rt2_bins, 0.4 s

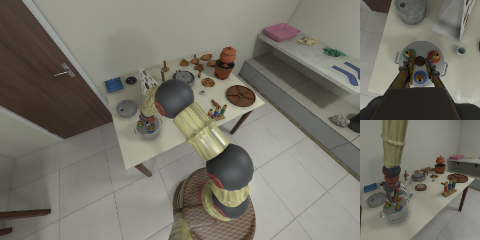R 603 393 984, 38 25 -89, 56 -83 0, 29. Camera 47 190 1825, 53 -6 -85, -11 -99 0

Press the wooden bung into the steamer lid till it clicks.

0 127 128 127 128 128 128 254
